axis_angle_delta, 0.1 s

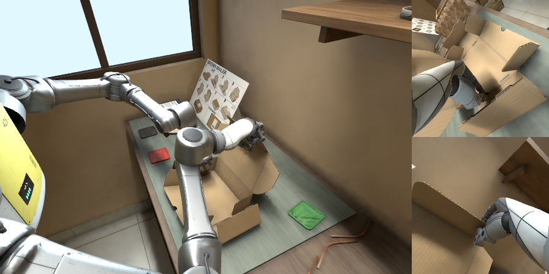R 726 -80 248, 67 -1 -74, 74 0 67, 0, tips 19 43 120, 19 65 123, 7 48 67, -12 46 60. L 606 97 50, 20 20 -96, -4 98 20, 0, tips 17 -40 134, 19 -53 134, 7 -49 68, -11 -47 60. Base. Camera 362 -557 690, 31 76 -58, 91 -42 -6

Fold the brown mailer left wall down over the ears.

right position: 0.1 0.1 -0.1; rotation: -0.02 0.85 0.53 0.1; gripper: 1.0; thumb: -0.2 -1.1 0.2; index: -0.1 0.6 0.0; middle: 0.0 -0.2 0.8; ring: 0.1 -0.3 0.7
left position: 0.1 0.1 -0.5; rotation: 0.49 0.87 0.08 0.5; gripper: 0.1; thumb: 0.4 -3.2 -1.5; index: 0.6 2.8 -1.6; middle: 0.0 0.1 0.1; ring: 0.0 0.1 0.0
base: 0.0 0.0 0.0
